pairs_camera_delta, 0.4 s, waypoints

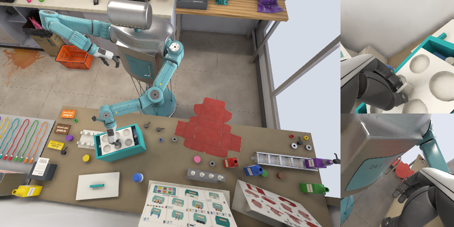R -372 -313 1000, 0 39 92, 100 6 -3, 42, tips 15 19 124, 21 75 125, 4 76 125. L -343 167 987, -1 38 92, -21 -90 37, 1, tips 16 -39 125, 22 -55 125, 4 -54 125. Base. Camera 1205, -1 -38 -93

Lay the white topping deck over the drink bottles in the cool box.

R: position x=+0 y=+0 z=+0 thumb thumb_x=+0 thumb_y=-1 thumb_z=+0 index index_x=+0 index_y=+0 index_z=+0 middle middle_x=+0 middle_y=+0 middle_z=+0 | L: position x=+0 y=+7 z=+19 rotation rx=-0.3 ry=-1.6 rz=+0.7 grip=-1 thumb thumb_x=+1 thumb_y=-12 thumb_z=-4 index index_x=-1 index_y=+7 index_z=-2 middle middle_x=+0 middle_y=+6 middle_z=-3
